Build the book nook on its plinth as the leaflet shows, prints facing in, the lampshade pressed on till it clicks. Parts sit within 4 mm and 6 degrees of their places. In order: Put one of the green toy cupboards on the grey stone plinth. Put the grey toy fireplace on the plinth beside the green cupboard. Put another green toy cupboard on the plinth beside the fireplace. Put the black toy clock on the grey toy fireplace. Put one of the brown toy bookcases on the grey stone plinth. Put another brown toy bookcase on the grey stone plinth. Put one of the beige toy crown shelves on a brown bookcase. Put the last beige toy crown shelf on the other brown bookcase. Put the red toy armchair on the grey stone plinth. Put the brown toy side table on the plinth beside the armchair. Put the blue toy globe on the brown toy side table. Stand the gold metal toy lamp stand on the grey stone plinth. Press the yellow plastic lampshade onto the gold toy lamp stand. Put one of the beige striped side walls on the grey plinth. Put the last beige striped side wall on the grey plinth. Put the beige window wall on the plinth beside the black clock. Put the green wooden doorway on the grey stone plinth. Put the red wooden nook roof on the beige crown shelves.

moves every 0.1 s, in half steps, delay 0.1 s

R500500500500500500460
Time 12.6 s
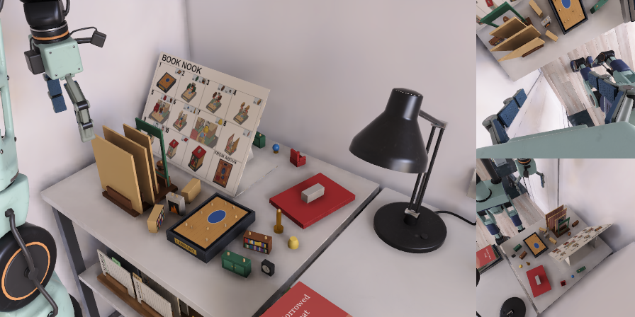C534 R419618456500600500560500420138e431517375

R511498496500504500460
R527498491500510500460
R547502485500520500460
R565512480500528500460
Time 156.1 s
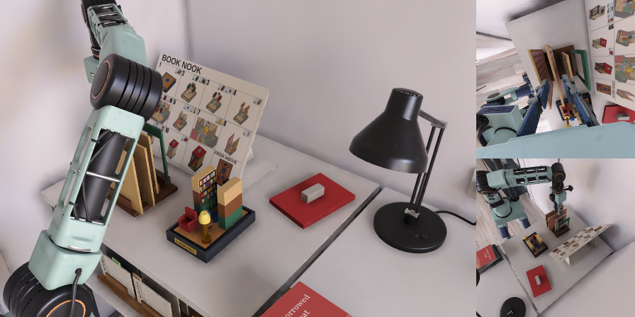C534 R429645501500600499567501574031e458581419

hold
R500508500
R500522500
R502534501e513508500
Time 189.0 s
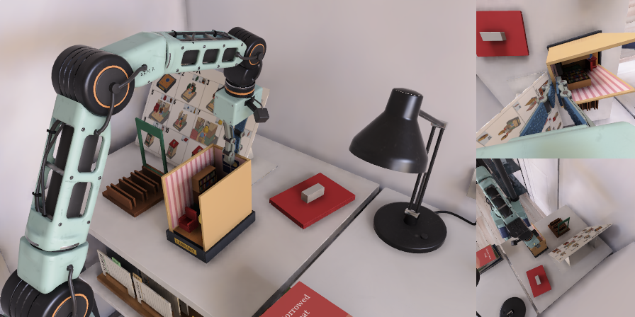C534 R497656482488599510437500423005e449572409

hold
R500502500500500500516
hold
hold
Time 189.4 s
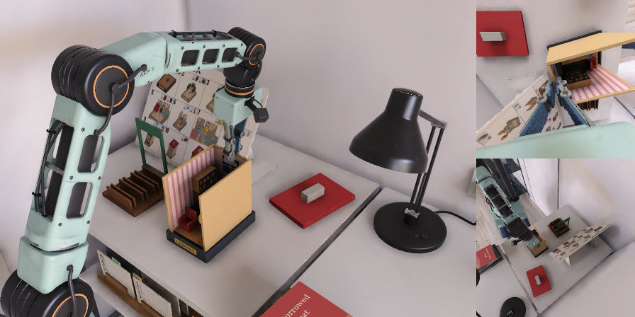C534 R497656482488599510437500423007e449572409

hold
R500496500
R500482500
R500464500
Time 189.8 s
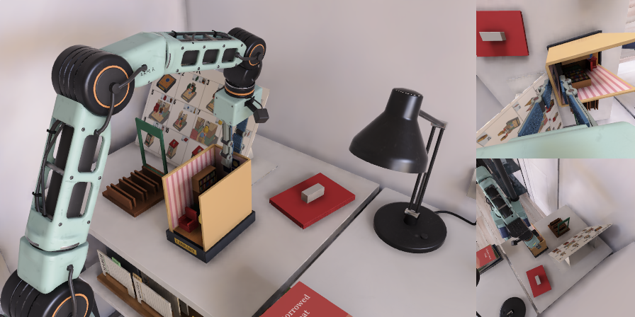C534 R497656482488599510437500423022e449572409

R497444501
R488438507
R457450524498500499500
R429470541498502499500
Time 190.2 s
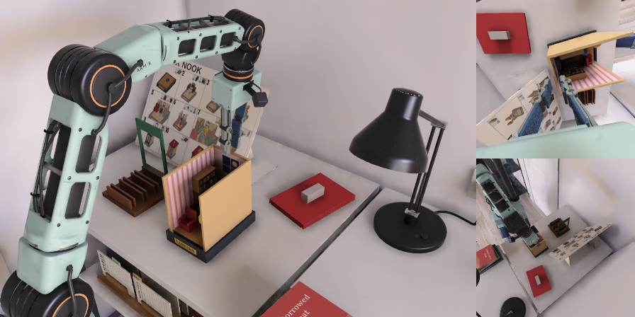C534 R496645483488599510437501423022e448571408

R413482552497502496500
R413486552494502495500
R412488553495502493500
R415494552495502493500
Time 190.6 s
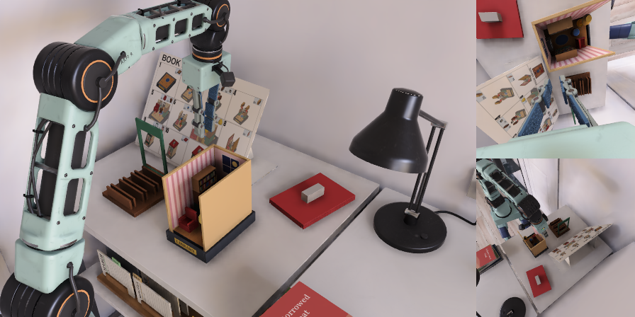C534 R479640493491599508435500424022e442571411

R413500556496502494500
R415506557495502493500
R419508554495502493500
R422510551495502496500
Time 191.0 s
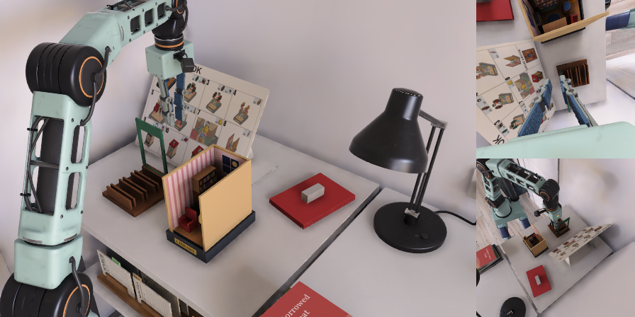C534 R460640505497600503434501425022e436573419

R432512545497502496500
R447514537497502496500
R465516523
R478520514
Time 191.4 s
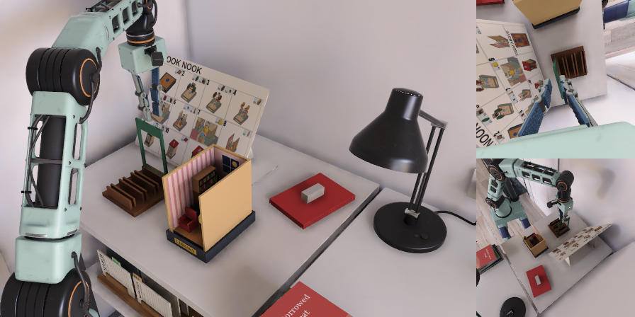C534 R446642514501600500433501426022e431579428

hold
R497504501
hold
hold
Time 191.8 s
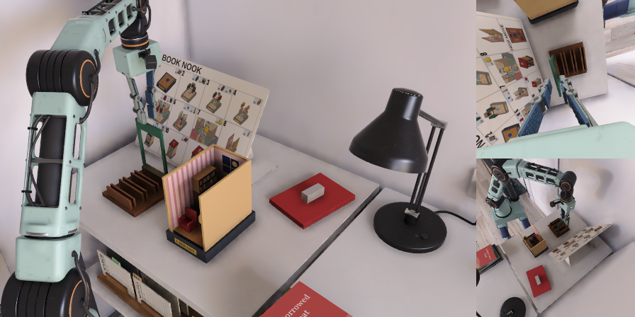C534 R443645516501600500433501426022e430580429

R500512500
R500526500
R502536501
R500538500
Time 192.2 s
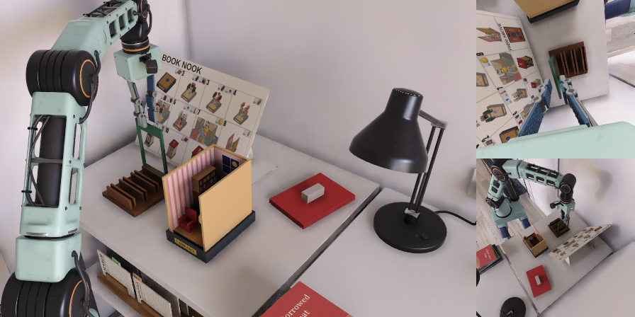C534 R443649516501600500433501426022e430580429

R500530500
R500520500
hold
R500502500
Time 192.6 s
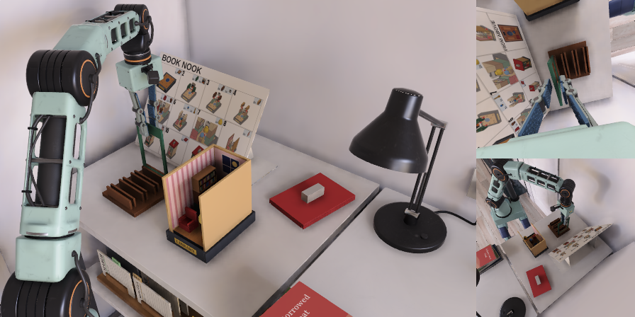C534 R443654516501600500433501426022e430580429

hold
hold
R500500500500500500478
hold
hold
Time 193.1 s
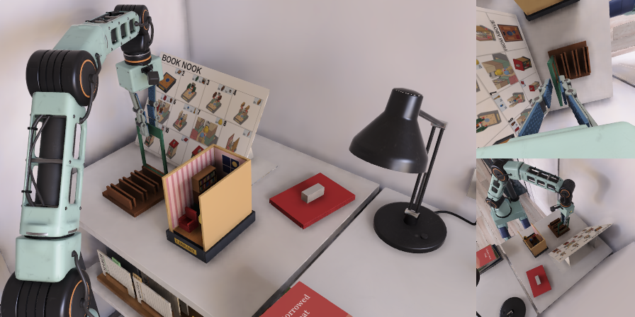C534 R443654516501600500433501426015e430580429

hold
hold
hold
R500492500
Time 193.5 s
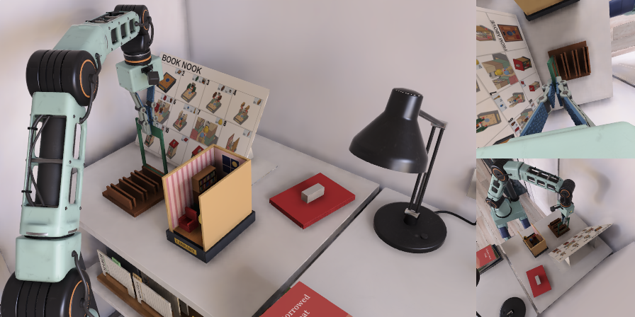C534 R443654516501600500433501426005e430580429

R500476500
R500456500500498500500
R501440498500496500500
R500436496500484500500
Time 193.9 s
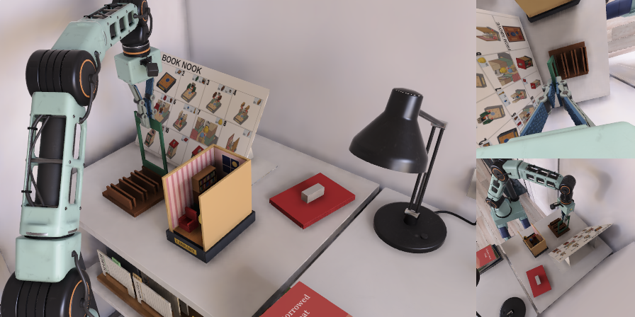C534 R443648516501600500434501425005e430580429

R499442493500466500500
R499448488498452499500
R502452483498448499500
R501452479500448500500
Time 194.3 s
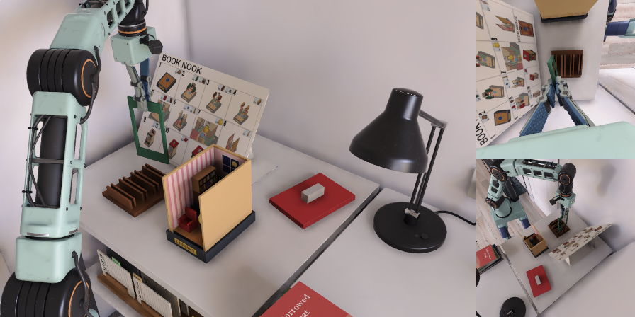C534 R443635514501600500457501410005e431579428

R501454474500446500500
R499456471500446500500
R499458469497448501500
R501460465497448501500
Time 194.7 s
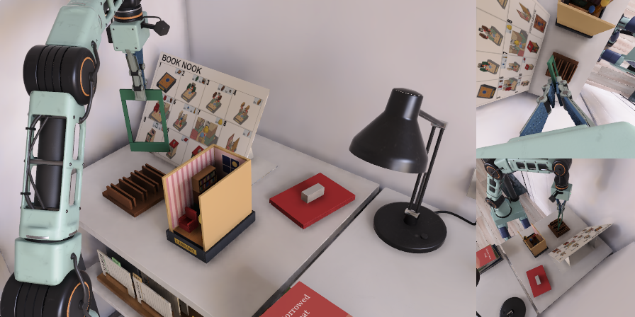C534 R443625508501600501495501400005e432576424

R504464464500448500500
R503464461500448500500
R503464461498448499500
R504468460498446499500
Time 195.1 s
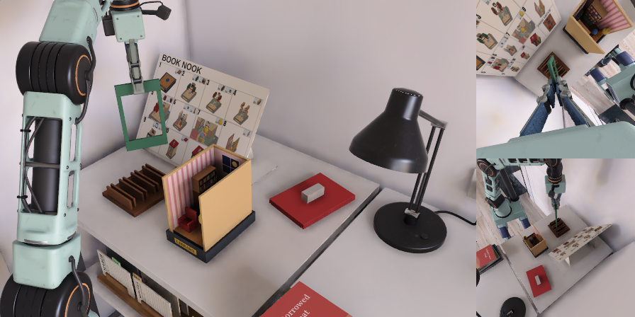C534 R443617500501600500534500406005e433572417

R505468458500448500500
R507468457500448500500
R508472455497446501500
R510474456497446501500
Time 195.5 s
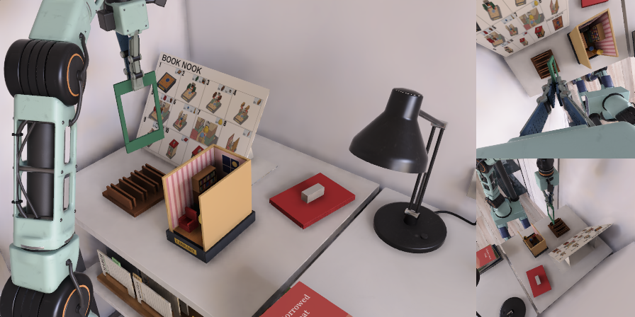C534 R445610491501600501568500427005e433568409

R514474456500448500500
R517476455500448500500
R519478456498448499500
R523480458498446499500
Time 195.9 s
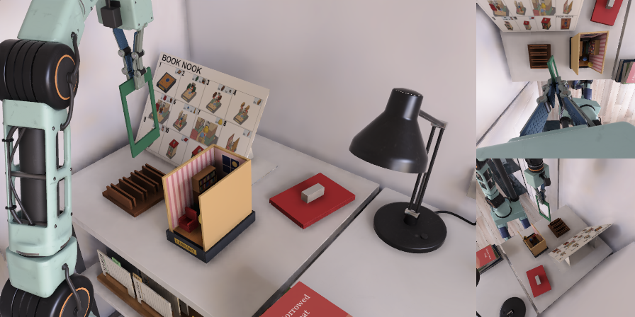C534 R448605481500600500591500458005e433565401

R525482457500446500500
R527486458500446500500
R531490459498448499500
R532492460498446499500
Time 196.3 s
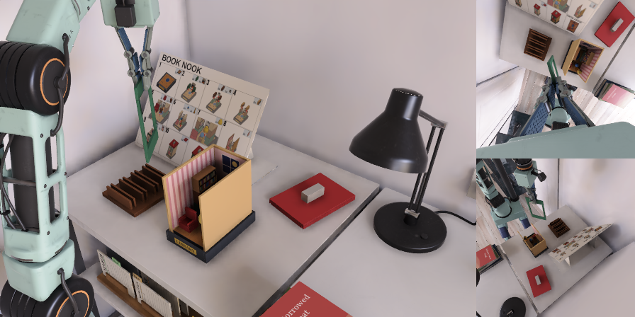C534 R453601472500600500600500497005e432563394

R535494459498446499500
R535496459500448500500
R537500460500448500500
R537502460500446500500
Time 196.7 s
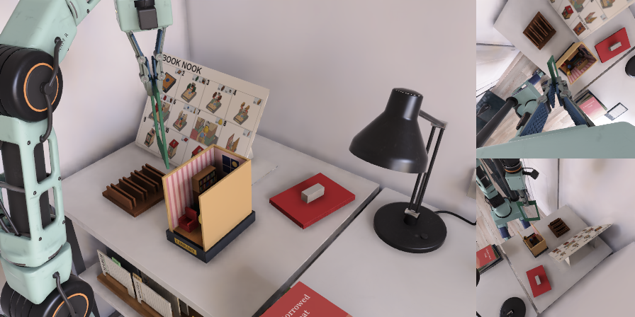C534 R461600463499600500593500537005e431562388

R532506462498446499500
R529510458498450499500
R527516458500452500500
R521520466500464500500
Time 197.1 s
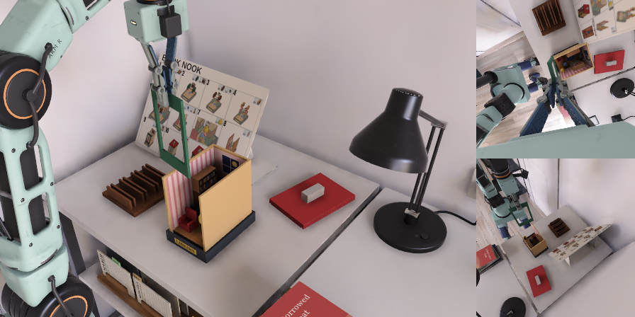C534 R468602454499600500572501569005e429561383

R512524479498482499500
R504520491
hold
hold
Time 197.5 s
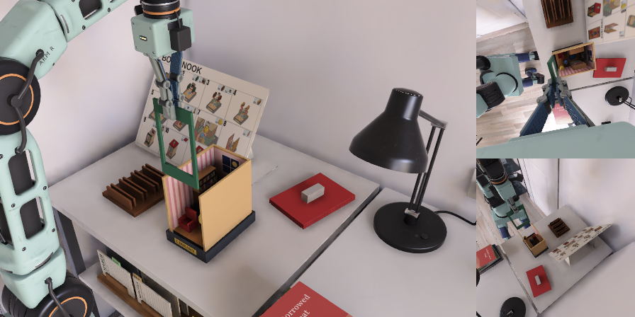C534 R470607450499600499563501578005e426561379

hold
hold
R507510495506500505500
R512518488511500510500
R511518487509500509500
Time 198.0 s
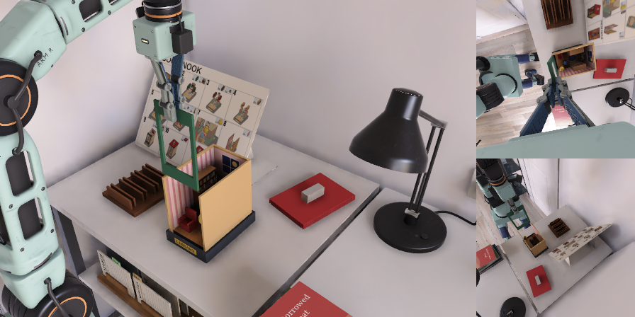C534 R471608450497600502563501578005e426561379

R504516495
R503510499
R505504498
R504504497
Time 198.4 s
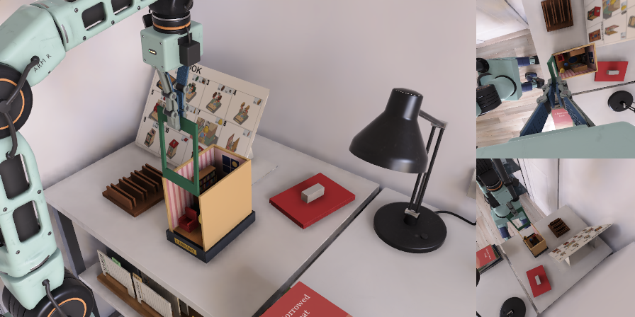C534 R472611449494600505563500578005e425561377

R501508498498500499500
R494512504495500496500
R489514508495500493500
R490510506
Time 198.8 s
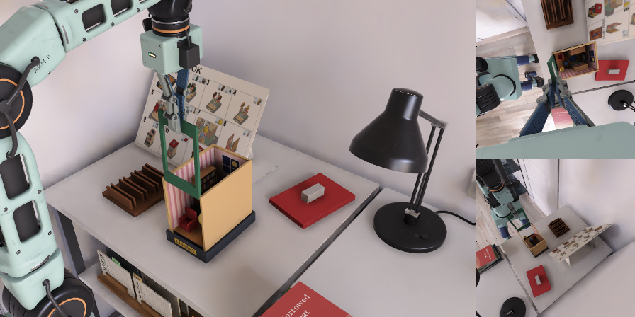C534 R472613449496600502563501578005e425561377

R496502503
hold
hold
R496520503498500499500
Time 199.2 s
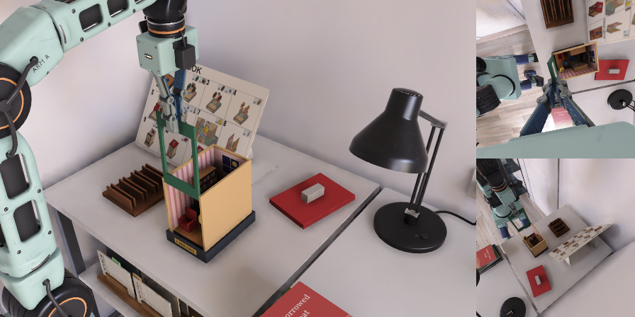C534 R471614449498600502563500578005e424561377

R493540505497500496500
R494560504497500496500
R497574501
R500584500
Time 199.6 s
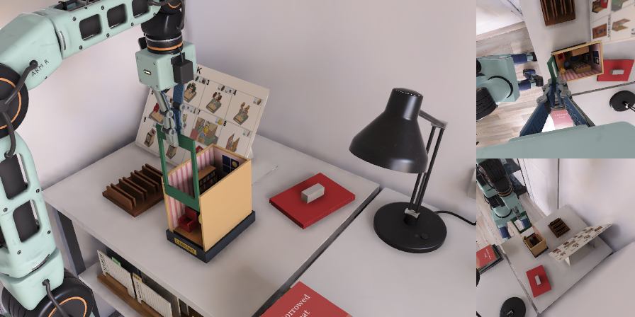C534 R470624450499600500563500578005e424561376

R500584500
R500578500
R500566500
R500552500
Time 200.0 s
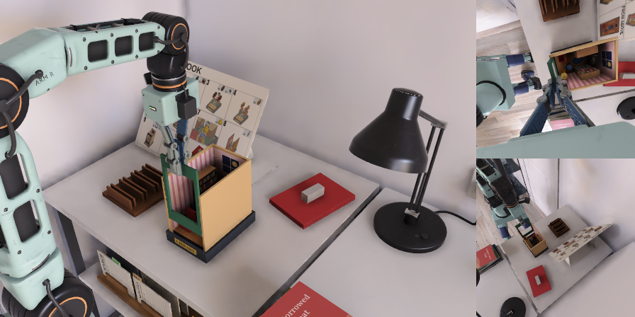C534 R470641450499600500563501578005e424561376

R500534500
R500516500
hold
hold
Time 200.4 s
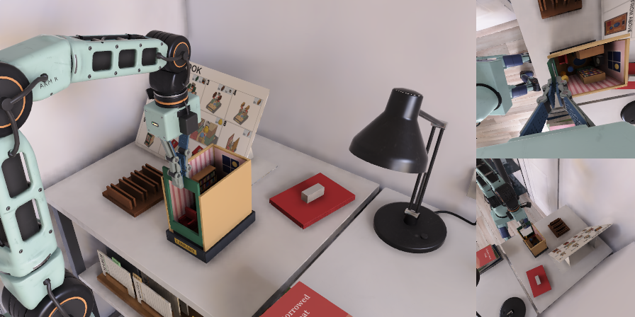C534 R470648450499600500563500578005e425561377

hold
R500506500
R500512500
R502512501
R502508501
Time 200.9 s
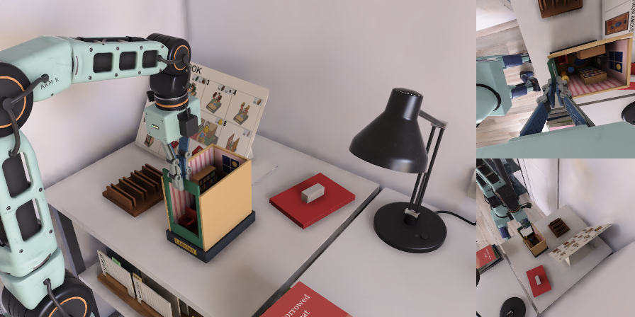C534 R470649450499600500563500578005e425561378

R500508500
R500508500
R500506500
hold
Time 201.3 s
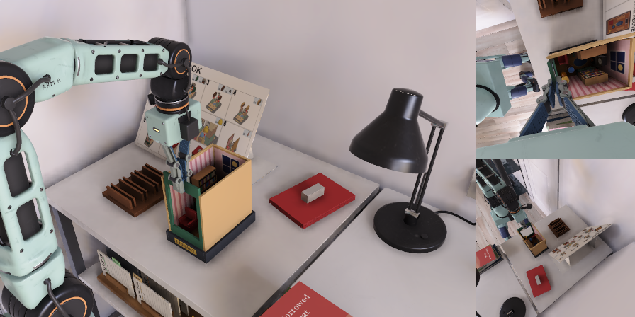C534 R470651450499600500563500578005e425561378

hold
hold
R500506500
R500512500
R500516500
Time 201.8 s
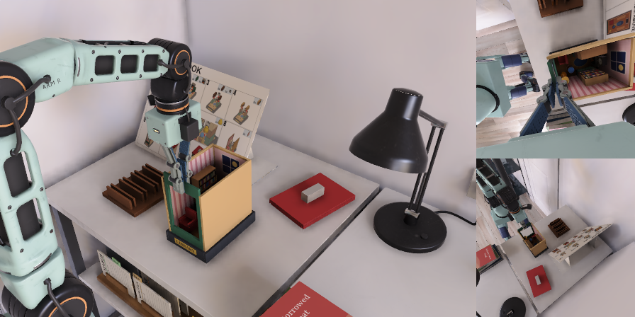C534 R470652450499600500563500578005e425561378

R500516500
R499514502
R499512502
hold
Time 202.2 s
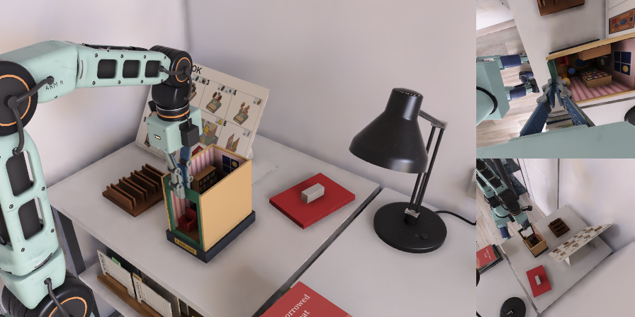C534 R470655450499600500563500578005e426561379

hold
R500504500500500500534
hold
hold
